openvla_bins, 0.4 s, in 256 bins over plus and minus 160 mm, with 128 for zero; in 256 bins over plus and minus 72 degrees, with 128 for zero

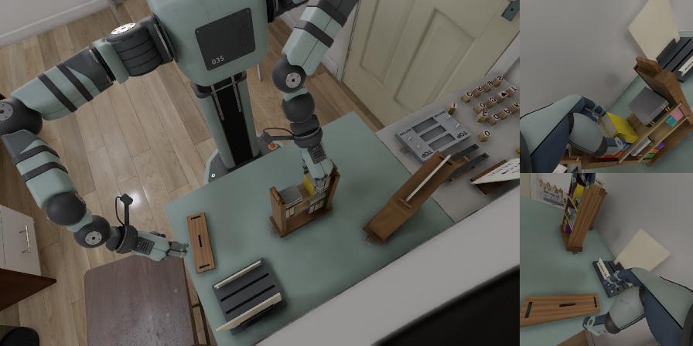R -230 183 775, 23 19 96, 89 36 -28, 59, tips 13 5 104, 20 75 105, 5 77 105, -8 34 56. L 131 17 735, 8 45 89, -49 -76 43, 25, tips 13 -14 105, 13 -66 106, 5 -38 53, -9 -36 47. Base. Camera 891, -9 -45 -89

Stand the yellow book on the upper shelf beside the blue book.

128 128 128 128 128 128 82 128 139 128 128 117 128 128 116 128 128 128 128 128 128 128 128 128 128 121 128 136 128 128 121 128 128 128 132 128 130 132 128 128 128
